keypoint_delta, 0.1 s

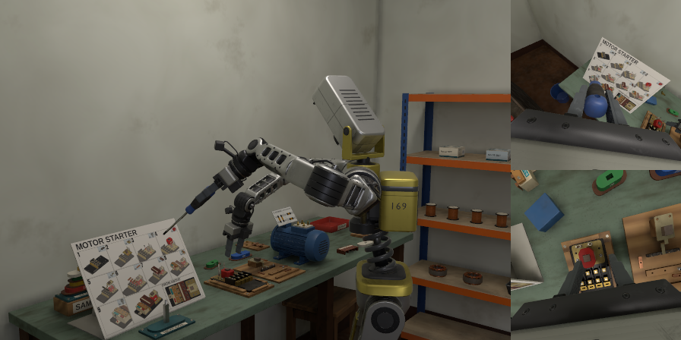R -86 602 2002, -21 96 19, 66 0 75, 47. L -149 292 1510, -78 61 14, 18 0 98, 32. Base. Camera 717, 0 14 99, 100 0 0

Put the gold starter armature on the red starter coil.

R535496527486491518480491511 L500501500499499490502499508 B500500500
